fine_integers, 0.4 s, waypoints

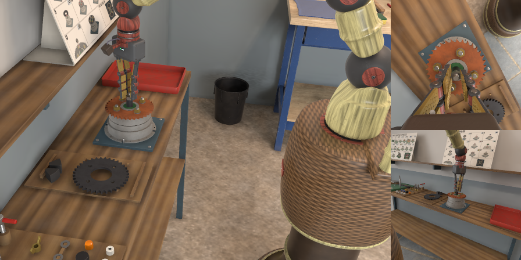R 689 -16 146, 0 0 -100, -86 51 0, 18. Base. Camera 373 1166 800, 7 -84 -54, -99 -12 6
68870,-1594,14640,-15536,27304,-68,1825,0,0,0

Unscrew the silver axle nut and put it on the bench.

68815,-1553,14635,-16886,26481,-71,975,2,4,2
